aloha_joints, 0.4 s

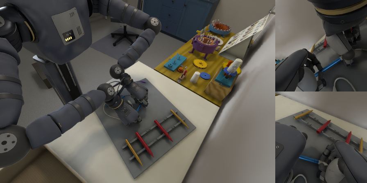R joints 63 40 -97 117 21 -70 115, 483 -80 3, 5 33 -94, 96 -28 -4, 0, tips 16 37 105, 19 54 107, 6 45 63, -10 43 56, -22 42 51. L joints 76 16 -117 111 7 -85 107, 492 -5 19, 36 4 -93, -92 18 -35, 0, tips 17 -37 106, 19 -54 108, 7 -45 63, -10 -43 56, -22 -42 51. Torso joints 681. Base. Camera 607 -390 603, -24 60 -76, 89 44 7
[1.320, 0.279, -2.047, 1.944, 0.122, -1.488, 1.860, 0.00, 0.017, -0.037, 0.106, 0.019, -0.054, 0.108, 0.007, -0.045, 0.063, -0.010, -0.043, 0.056, -0.022, -0.042, 0.051, 1.105, 0.703, -1.701, 2.041, 0.360, -1.220, 2.016, 0.00, 0.016, 0.037, 0.105, 0.019, 0.054, 0.107, 0.006, 0.045, 0.063, -0.010, 0.043, 0.056, -0.022, 0.042, 0.051, 0.681, 0.000, 0.000, 0.000]

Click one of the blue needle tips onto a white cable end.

[1.318, 0.274, -2.046, 1.940, 0.124, -1.491, 1.857, 0.05, 0.016, -0.031, 0.106, 0.019, -0.060, 0.107, 0.007, -0.045, 0.063, -0.010, -0.044, 0.055, -0.022, -0.042, 0.051, 1.105, 0.706, -1.702, 2.041, 0.359, -1.215, 2.015, 0.00, 0.021, 0.059, 0.091, 0.023, 0.034, 0.091, 0.006, 0.044, 0.063, -0.011, 0.043, 0.056, -0.021, 0.042, 0.051, 0.681, 0.000, 0.000, 0.000]
